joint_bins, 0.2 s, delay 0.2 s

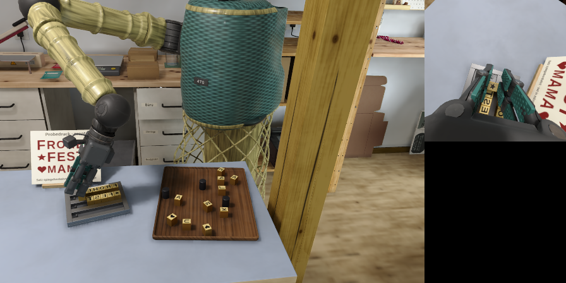R joints 109 21 60 104 -105 -78 -58, 785 -40 921, 39 -30 -87, -62 -79 -1, 21. Torso joints 631. Base. Camera 1269 607 1460, -79 -40 -47, -48 88 4

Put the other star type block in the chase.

127 127 127 128 127 129 129 0 128 128 128 128
